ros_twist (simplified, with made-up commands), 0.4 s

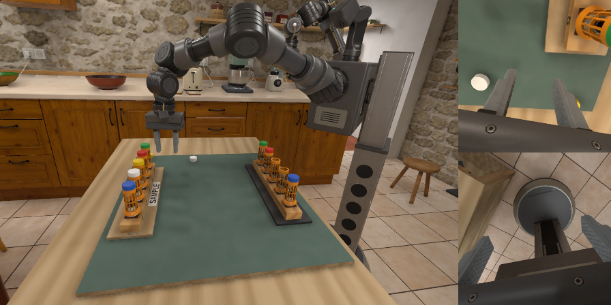R 317 14 1144, 0 0 -100, 0 -100 0, 110. L 428 672 923, 1 -2 -100, 81 58 -1, 45. Base. Camera -152 1160 1222, 52 -76 -38, -82 -58 5

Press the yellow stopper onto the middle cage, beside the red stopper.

right_twist: {linear: {x: 0.000, y: 0.000, z: 0.000}, angular: {x: 0.00, y: 0.00, z: 0.00}}
right_gripper: {position: 0.110}
left_twist: {linear: {x: 0.186, y: 0.004, z: -0.051}, angular: {x: 0.02, y: 0.02, z: -0.02}}
left_gripper: {position: 0.045}
cmd_vel: {linear: {x: 0.000, y: 0.000}, angular: {z: 0.000}}
